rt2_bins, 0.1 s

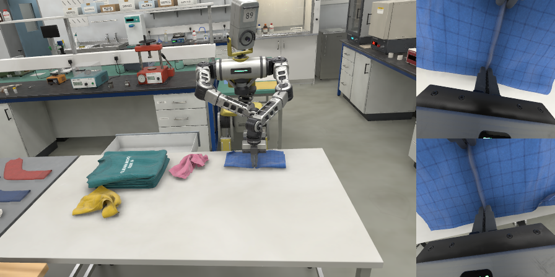R 441 58 815, 5 0 -100, -6 -100 0, 2. L 563 51 814, 0 0 -100, 5 100 0, 3. Base. Camera 1856 11 1571, -90 -12 -42, -10 99 -8

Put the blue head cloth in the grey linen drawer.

0 128 128 131 128 128 128 255 128 128 131 128 128 128 255 128 128 128
